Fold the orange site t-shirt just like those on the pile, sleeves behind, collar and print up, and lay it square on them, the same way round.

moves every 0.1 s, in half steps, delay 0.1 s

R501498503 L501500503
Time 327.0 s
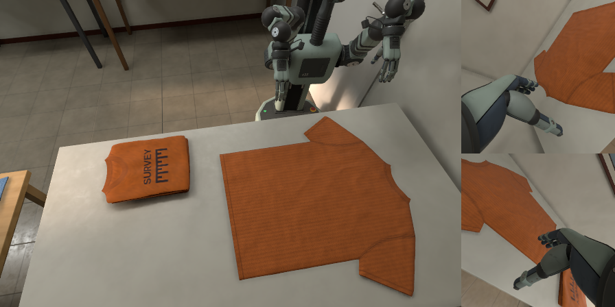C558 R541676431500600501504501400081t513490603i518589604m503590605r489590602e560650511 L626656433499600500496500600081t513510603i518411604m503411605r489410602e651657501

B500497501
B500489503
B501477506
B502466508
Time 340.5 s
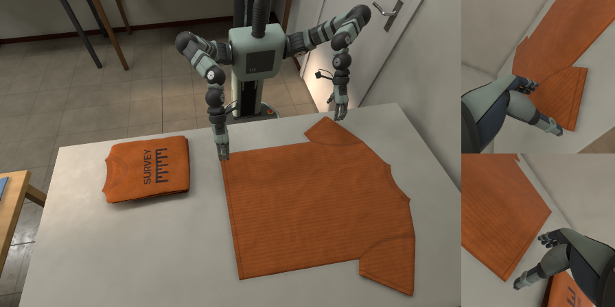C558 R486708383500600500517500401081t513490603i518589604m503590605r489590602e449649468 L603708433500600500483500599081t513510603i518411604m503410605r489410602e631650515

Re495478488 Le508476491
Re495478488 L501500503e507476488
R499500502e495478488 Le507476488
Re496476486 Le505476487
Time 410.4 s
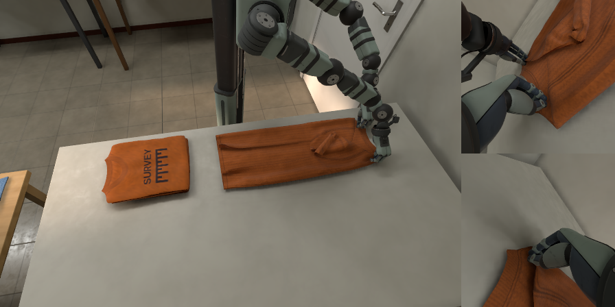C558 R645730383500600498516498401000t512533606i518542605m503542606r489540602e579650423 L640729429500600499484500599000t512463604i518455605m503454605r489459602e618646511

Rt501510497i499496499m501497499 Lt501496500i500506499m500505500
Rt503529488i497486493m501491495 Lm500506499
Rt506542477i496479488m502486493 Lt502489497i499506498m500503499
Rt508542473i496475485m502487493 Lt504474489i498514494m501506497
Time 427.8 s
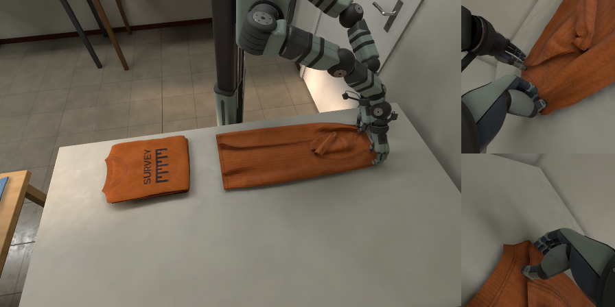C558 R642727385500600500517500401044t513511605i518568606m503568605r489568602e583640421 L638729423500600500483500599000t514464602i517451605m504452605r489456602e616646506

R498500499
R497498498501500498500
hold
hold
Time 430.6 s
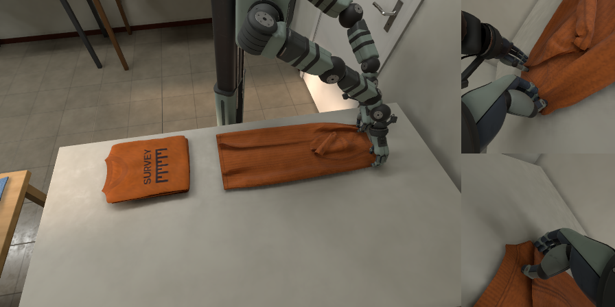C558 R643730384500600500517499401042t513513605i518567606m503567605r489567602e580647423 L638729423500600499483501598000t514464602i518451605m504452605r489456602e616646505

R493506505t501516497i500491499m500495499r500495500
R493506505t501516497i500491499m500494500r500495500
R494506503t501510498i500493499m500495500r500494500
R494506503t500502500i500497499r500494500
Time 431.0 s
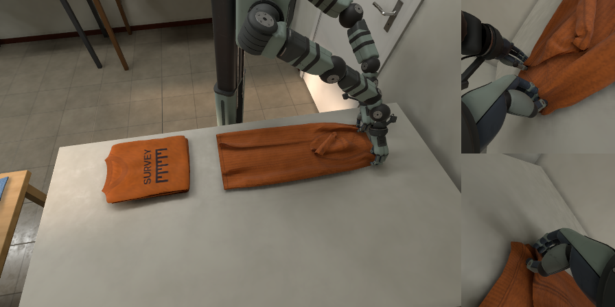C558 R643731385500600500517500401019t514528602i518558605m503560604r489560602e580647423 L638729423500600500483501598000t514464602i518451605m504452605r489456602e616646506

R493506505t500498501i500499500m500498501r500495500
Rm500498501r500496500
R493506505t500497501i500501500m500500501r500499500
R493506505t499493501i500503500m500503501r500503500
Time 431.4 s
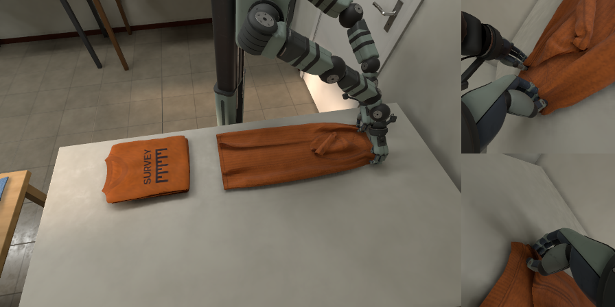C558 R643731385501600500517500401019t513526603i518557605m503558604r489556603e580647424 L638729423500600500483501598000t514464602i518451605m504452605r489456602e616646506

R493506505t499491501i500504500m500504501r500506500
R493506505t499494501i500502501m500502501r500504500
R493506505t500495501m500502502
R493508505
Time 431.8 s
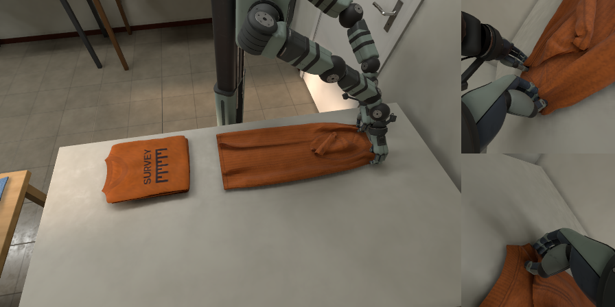C558 R643731386501600500517500401028t512520604i518561605m503560604r489561603e580647424 L638729423500600500483501598000t514464602i518451605m504452605r489456602e616646506

R493508505t500497501
R492508507t500500501i500498500r500498500
R492508507t500503500m500501501r500496500
R492508507t501512498i500493499m500497500r500494500
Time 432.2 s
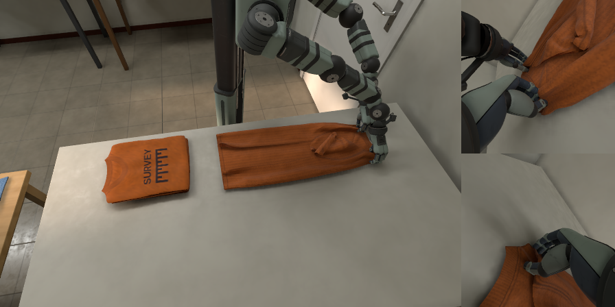C558 R643730386501600500517500401027t512520605i518559606m503560605r489560603e580647424 L638729423500600500483501598000t514464602i518451605m504452605r489456602e616646505

Rt502519494i500489497m500495499r500494499
R491506504t502518494i500489497m500495499
R491504504t501512496i500492498m500496500r500496500
R494504503t500504499i500496499m500499501r500496500
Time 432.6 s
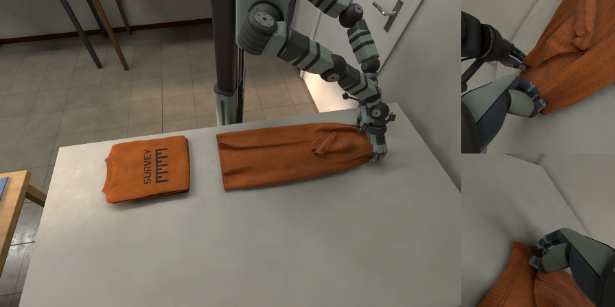C558 R642731387500600500517500401004t514535600i518551604m503553603r489554602e581646424 L638729423500600500483501598000t514464602i518451605m504452605r489456602e616646506

R494506503t500499501i500498500
R493506505r500496500
R493506505t499498501i500499500
R493506508t499497502i500500501m500501502
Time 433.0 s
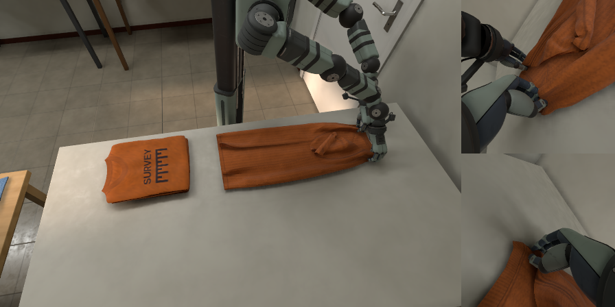C558 R643731387500600500517500401005t514534602i518551604m503552603r489551603e580646424 L638729423500600500483501598000t514464602i518451605m504452605r489456602e616646506

Rt499495502i500501501
Rt500498501i500499500r500498500
R492508507t500504499i500496499m500499501r500497499
Rt500503499i500497499
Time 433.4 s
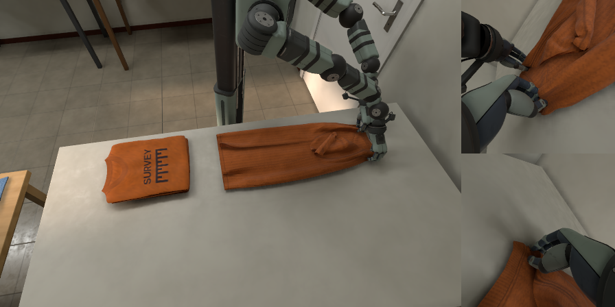C558 R642731388500600500517500401006t513532603i518550605m503551604r489550603e581646425 L638729423500600500483501598000t514464602i518451605m504452605r489456602e616646506

R492506507t500501500m500500501
R492506507t500503499i499497499m500500501
R493506508t501514495i499491497m500497500
R493506508t503526486i499483493m501493498r500498500
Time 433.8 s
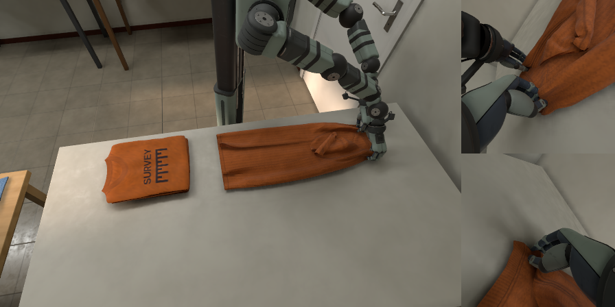C558 R642731388500600500517500401003t513534602i517549604m503550603r489549602e581646425 L638729423500600500483501598000t514464602i518451605m504452605r489456602e616646506

R492506509t505531481i499480491m501492497
R492506509i499479490m501491497r500497500
R492506509t505531481
R492508509t505531480i498478489m500490496r501497500
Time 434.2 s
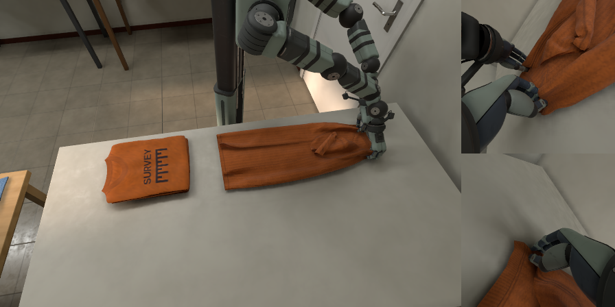C558 R642731390500600500517500401001t513535602i517549605m504549604r489548603e581645426 L638729423500600500483501598000t514464602i518451605m504452605r489456602e616646506

Rt505532480m500490496r501497500
R492506507i499477489r500497499
Rt505532479r500497499
Rm500489496
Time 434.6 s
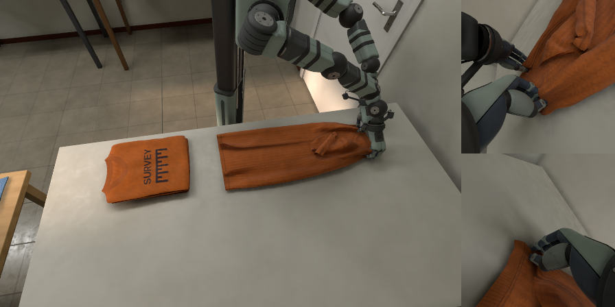C558 R642731390500600500517500401001t513535603i517549605m504549604r489547603e581645426 L638729423500600500483501598000t514464602i518451605m504452605r489456602e616646506

Rr500497499
R492508502
Ri499476488
Rr501497500
Rt505533478
Rm500489495
Rr500497499
Rm501489495
hold
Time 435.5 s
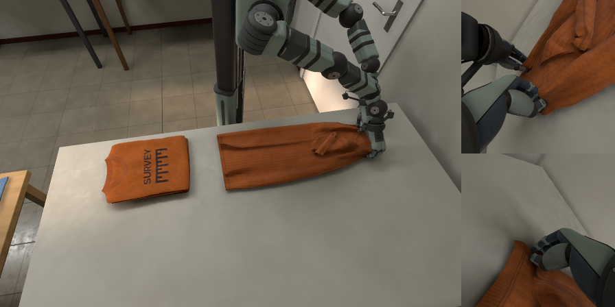C558 R642731390500600500517500401001t513535603i518549605m502548604r489545603e581645426 L638729423500600499483501598000t514464602i518451605m504452605r489456602e616646506

hold
hold
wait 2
Le494514499
Le489526503
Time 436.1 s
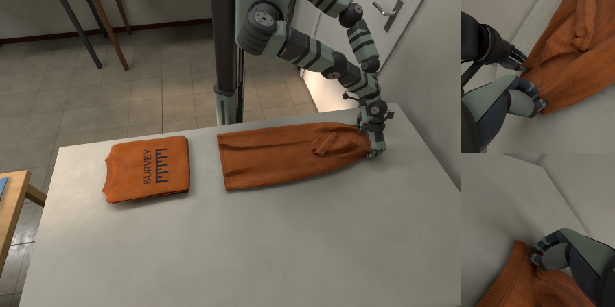C558 R642731390500600500517500401001t513535603i518549605m504548604r489545603e581645426 L638729423500600500483501598000t514464602i518451605m504452605r489456602e616647506

Le485530506
Le484532505
L496508503e481532501
Le479530500
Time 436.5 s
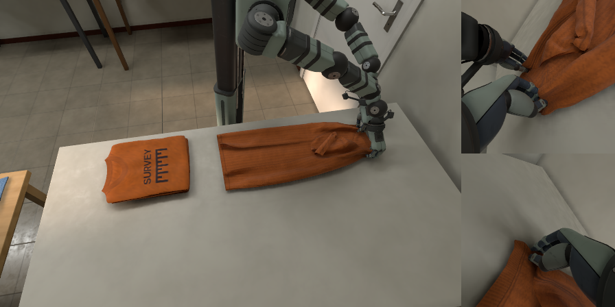C558 R642731390501600500517500401001t513535603i518549605m504548604r489545603e581645425 L638729423500600499483501598000t514464602i518451605m504452605r489456602e613653508

Le480530498
Le479530497
Le477528496
R492508502 Le476526494
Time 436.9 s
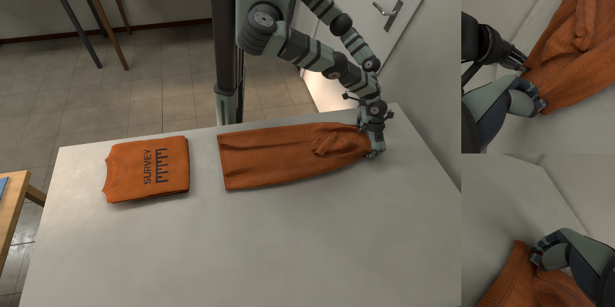C558 R642731390501600500517500401001t513535603i518549605m504548604r489545603e581645425 L638729423500600499483501599000t514464602i518451605m504452605r489456602e609659508

R482508492501502498500 L492502502504500497500
R478498494503502495500e514460459 L484496500505500496500
R477488501504500493500e513444443 L480488498502500492500
R476478502503498490500 L477478496501500489500
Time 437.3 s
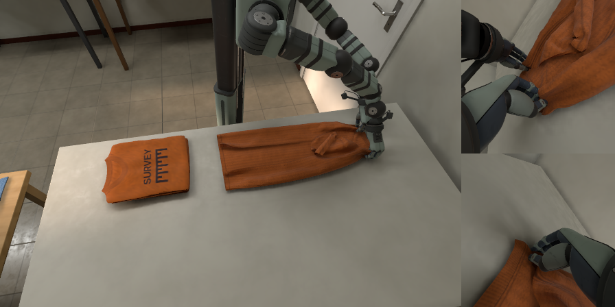C558 R640730390503600501516500401001t514535603i518549605m504548604r489545603e584636418 L636728423503600501483500599000t514464602i518451605m504452605r489456602e607662510

R474470501502498488500t505534478 L472472496502500488500
R470466500502500485500 L470470497503500486500t504468479e494508510
R470468497503500483500 L469468499503502486500e493508508
R468468496504500484500 L470468497503502486500
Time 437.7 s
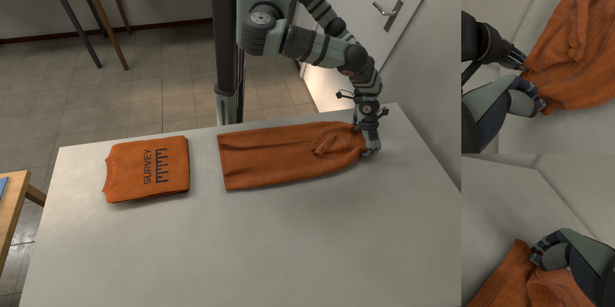C558 R635724389513599502517500401001t514535603i518549605m504548604r489545603e584622406 L631723422513599503483499599000t515464602i518450606m504452605r489456602e606664514

R466466495503502486500i498476488 L468466496502500485500m500512494
R463466496503500486500 L464466494502500485500
R463464496503500483500r500497499 L463464496503500486500t504468479
R462464495503500483500m500488495 L462464495504500484500r500501500
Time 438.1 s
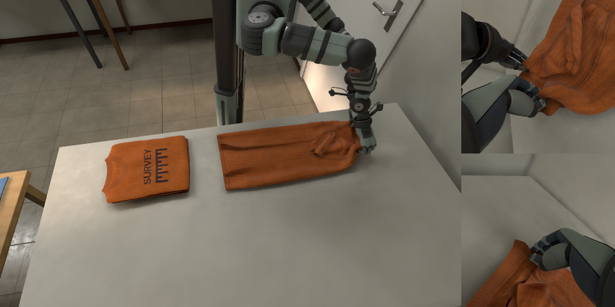C558 R628717388525597505517500401001t514535603i518548605m504548604r489545603e581612397 L624715421524597504483500599000t514463602i518450606m501453605r489456602e606664515

R461464496504500484500 L462464495503500483500t504468479i498525487r500501500e494504490
R461464496504500484500 L462462495502500485500
R461462496502500485500t505535477i498476487 L462462495503500486500
R462462495502500485500 L463464496503500486500i498526487
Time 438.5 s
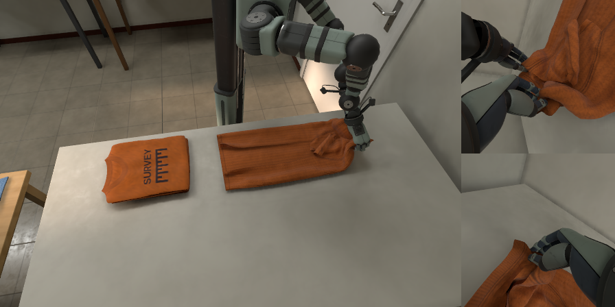C558 R620708387537592507517501401001t514534603i518548605m502547605r489544603e577605390 L616707420536593506483500599000t514463602i518450606m501453605r489457602e605665512

R463464496503502486500 L463464496503500486500
R463466496503502486500 L463464496503500486500
R463468496501500487500 L463466496502500488500r500501500
R465468497501500487500 L463468496502500488500
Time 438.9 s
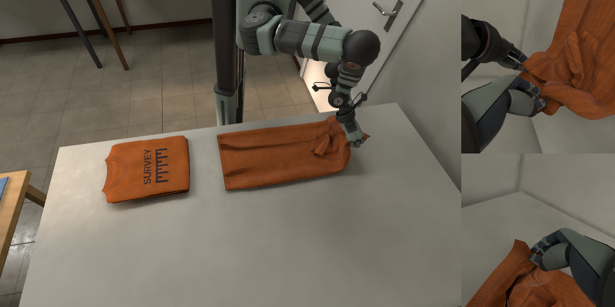C558 R613701386547588509517501401001t513534603i517548605m502547605r489544603e573600385 L609699419546589508483499599000t515463602i518450606m501453605r489457602e602666506

R466468499502500488500 L467470498502500488500
R467470498501500489500 L469470499501500489500
R470472497501500489500 L469472499501500489500
R473474499501500489500e483492481 L471474498503500490500
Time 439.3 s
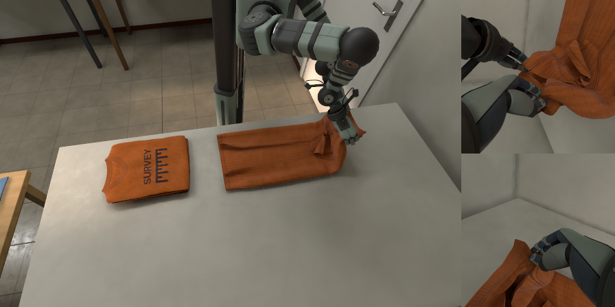C558 R606694385555583510517501401001t513534603i517548605m502547605r489544603e569596381 L602692418553584509483500599000t515463602i518450606m501453604r489458602e597669501

R475476500502500492500 L474476497502500492500
R477478501501500494500 L478478499501500494500
R479482500501500494500 L479482500501500494500
R483486502500500496500 L484486500500500496500
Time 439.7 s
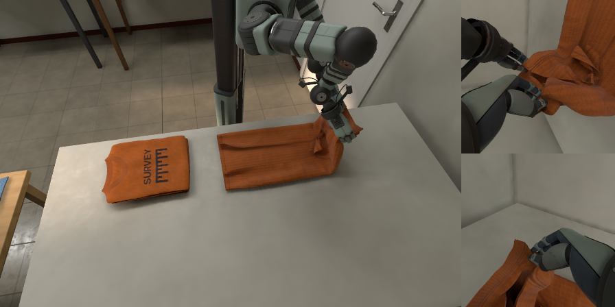C558 R601689384560579511517501402001t513534603i517548605m502547605r489544603e566594379 L597687417558581511483499599000t515463602i518450606m501453604r489458602e592670497

R489490503 L490490501
hold
hold
hold
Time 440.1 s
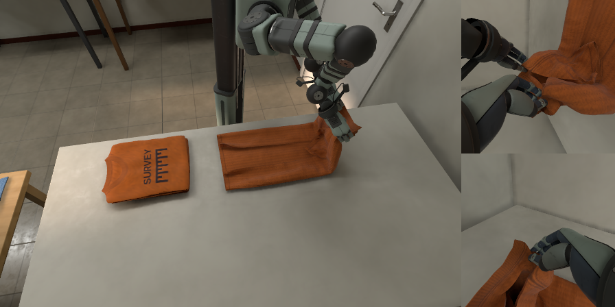C558 R600687383561578511517501401001t513534603i517548605m502547605r489544603e566594379 L596685417559580511483499599000t515463602i518450606m501453604r489458602e591671496

hold
hold
R501500507
hold
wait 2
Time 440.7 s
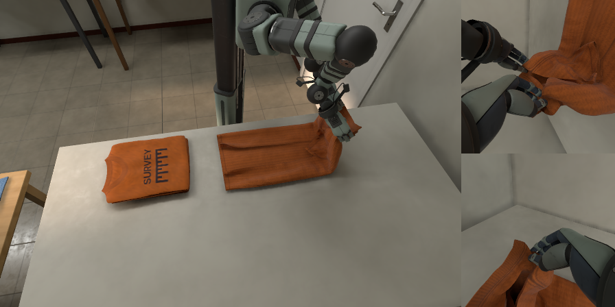C558 R600687384561578511517501401001t513534603i517548605m502547605r489544603e567594379 L596685417559580511483499599000t515463602i518450606m501453604r489458602e591671496

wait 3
R500498504
R502498505 L503498504 B499499500
R503498504 L505498503 B498499500
R503498504 L503498502 B497499500
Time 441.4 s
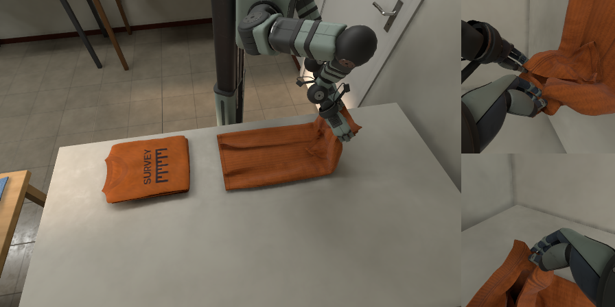C558 R600687384561578511517501402001t513534603i517548605m502547605r489544603e566594379 L596685417559580511483499599000t515463602i518450606m501453604r489458602e591671497

R504498505 L505500503 B496498500
R506498506 L507500504 B496498501
R507498504 L508498502 B495498501
R510498503 L511498504 B495497500
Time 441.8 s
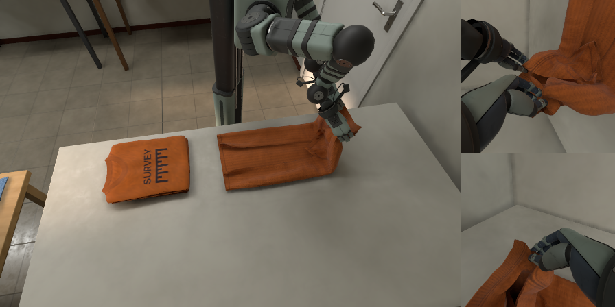C558 R600687384561578512517501402001t513534603i517548605m502547605r489544603e564594379 L596685417559580511483499599000t515463602i518450606m501453604r489458602e590670497

R511498504499502497500 L513500505499502497500 B494497500
R511498504 L512498502 B494497501
R513498505500500500500i499475487 L514498503500500500500 B493496501
R515496506 L516498504 B492496501
